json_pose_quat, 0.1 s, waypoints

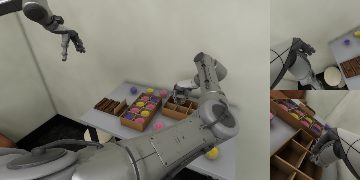R 743 -353 843, 2 12 -99, 15 98 12, 0, tips 17 44 134, 25 58 135, 7 57 135, -11 46 60. L 631 133 1114, 0 0 -100, -100 0 0, 104, tips 9 10 133, 25 -112 135, 6 -113 135, -11 -113 131. Base. Camera 45 -390 1339, 80 31 -52, 33 -94 -6
{"right": {"position": [0.743, -0.353, 0.843], "rotation": [0.005, 0.076, 0.995, 0.061], "gripper": 0.000, "thumb": [0.017, 0.044, 0.134], "index": [0.025, 0.058, 0.135], "middle": [0.007, 0.057, 0.135], "ring": [-0.011, 0.046, 0.060]}, "left": {"position": [0.631, 0.133, 1.114], "rotation": [0.000, 0.707, -0.707, -0.001], "gripper": 0.104, "thumb": [0.009, 0.010, 0.133], "index": [0.025, -0.112, 0.135], "middle": [0.006, -0.113, 0.135], "ring": [-0.011, -0.113, 0.131]}, "base": [0.000, 0.000, 0.000]}

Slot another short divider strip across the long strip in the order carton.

{"right": {"rotation": [0.007, 0.076, 0.995, 0.059], "thumb": [0.016, 0.049, 0.132], "index": [0.024, 0.056, 0.134], "middle": [0.007, 0.055, 0.134]}}
